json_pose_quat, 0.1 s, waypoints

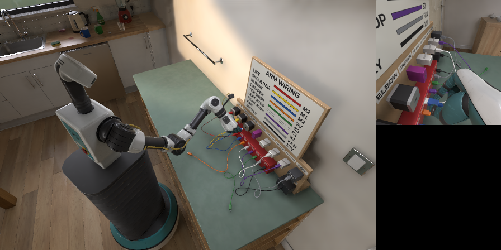R 560 -466 166, 46 -33 -82, -57 -82 1, 2, tips 16 34 124, 16 56 126, 7 45 63, -10 43 56, -22 42 51. Base. Camera -205 -767 1039, 51 47 -72, 62 -78 -6
{"arm": {"position": [0.560, -0.466, 0.166], "rotation": [0.093, 0.911, -0.286, 0.283], "gripper": 0.002, "thumb": [0.016, 0.034, 0.124], "index": [0.016, 0.056, 0.126], "middle": [0.007, 0.045, 0.063], "ring": [-0.010, 0.043, 0.056], "little": [-0.022, 0.042, 0.051]}, "base": [0.000, 0.000, 0.000]}

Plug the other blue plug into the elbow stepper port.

{"arm": {"position": [0.578, -0.473, 0.166], "rotation": [0.098, 0.907, -0.291, 0.289], "gripper": 0.000, "thumb": [0.018, 0.046, 0.120], "index": [0.019, 0.043, 0.121]}}
